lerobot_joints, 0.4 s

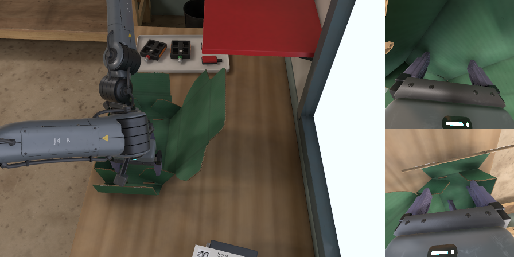R joints 20 36 -54 84 -63 -36 13, 335 -184 99, -8 18 -98, -99 -11 6, 94. L joints 28 7 -97 64 -15 -40 63, 294 -81 19, 23 -26 -94, 75 66 0, 93. Torso joints 743. Base. Camera 568 -713 937, -11 63 -77, 99 17 0
{"right_j1.pos": 20.0, "right_j2.pos": 35.9, "right_j3.pos": -54.5, "right_j4.pos": 84.4, "right_j5.pos": -63.2, "right_j6.pos": -36.0, "right_j7.pos": 12.7, "right_grip.pos": 100, "left_j1.pos": 28.0, "left_j2.pos": 6.6, "left_j3.pos": -97.3, "left_j4.pos": 64.3, "left_j5.pos": -14.7, "left_j6.pos": -39.9, "left_j7.pos": 63.3, "left_grip.pos": 99, "t1.pos": 743.5, "forward.pos": 0.0, "left.pos": 0.0, "turn_left.pos": 0.0}

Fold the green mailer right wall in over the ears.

{"right_j1.pos": 15.4, "right_j2.pos": 38.9, "right_j3.pos": -55.9, "right_j4.pos": 88.8, "right_j5.pos": -54.8, "right_j6.pos": -37.7, "right_j7.pos": 9.3, "right_grip.pos": 77, "left_j1.pos": 27.7, "left_j2.pos": 6.1, "left_j3.pos": -97.8, "left_j4.pos": 62.8, "left_j5.pos": -13.9, "left_j6.pos": -39.0, "left_j7.pos": 63.0, "left_grip.pos": 99, "t1.pos": 742.0, "forward.pos": 0.0, "left.pos": 0.1, "turn_left.pos": 0.0}
